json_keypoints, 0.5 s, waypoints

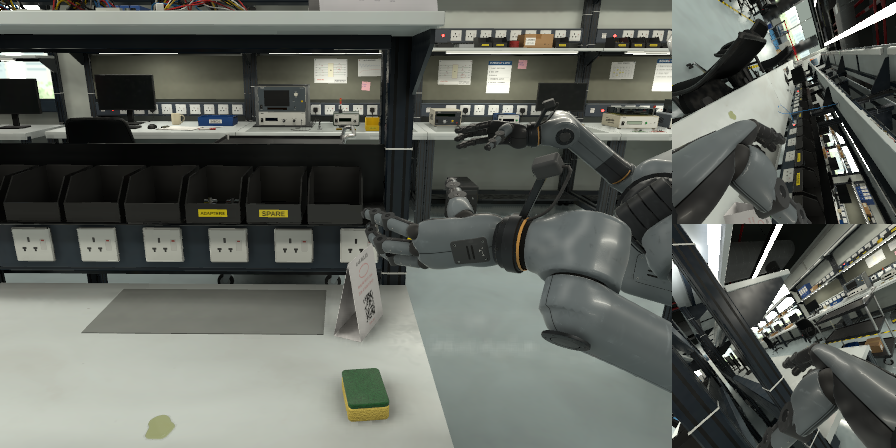R 559 -90 344, 36 89 -29, 93 -34 14, 96, tips 17 -13 122, 29 106 124, 6 107 125, -18 107 121. L 268 555 353, 87 -46 15, -49 -79 37, 96, tips 17 13 122, 29 -106 123, 6 -107 125, -18 -107 121. Camera -110 1066 526, 68 -67 -30, -70 -71 0
{"right": {"points": [515.9, -196.4, 378.4, 505.4, -70.6, 335.6, 613.4, -109.5, 351.9], "thumb": [16.8, -12.7, 121.9], "index": [29.1, 105.9, 123.5], "middle": [5.6, 107.0, 124.6], "ring": [-18.0, 106.8, 121.1]}, "left": {"points": [163.1, 610.7, 334.9, 239.5, 509.1, 375.0, 296.0, 600.8, 331.8], "thumb": [16.9, 12.6, 122.0], "index": [29.1, -106.0, 123.5], "middle": [5.6, -106.9, 124.6], "ring": [-18.0, -107.0, 121.0]}}

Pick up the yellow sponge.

{"right": {"points": [515.9, -196.3, 377.7, 505.4, -70.5, 334.9, 613.5, -109.4, 351.2]}, "left": {"points": [180.3, 599.7, 286.6, 263.9, 544.8, 374.7, 313.4, 594.0, 282.0]}}
